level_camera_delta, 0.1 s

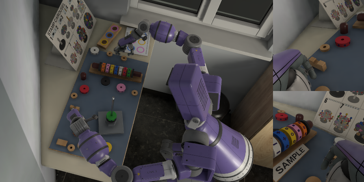R 100 1508 1188, 1 94 -35, -100 0 -4, 27, tips 16 18 106, 16 76 107, 6 43 75, -10 40 66. L -112 1506 752, 25 94 23, 67 0 -74, 27, tips 16 -18 107, 16 -75 108, 6 -44 74, -10 -40 66. Base. Camera 1539, 10 84 53, 99 -12 0

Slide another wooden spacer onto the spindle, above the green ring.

R500503498500500500501t500500500i500499500m500500500r500500500 L500500500500500500501t500500501i500501500m500500500r500500500 B500500500
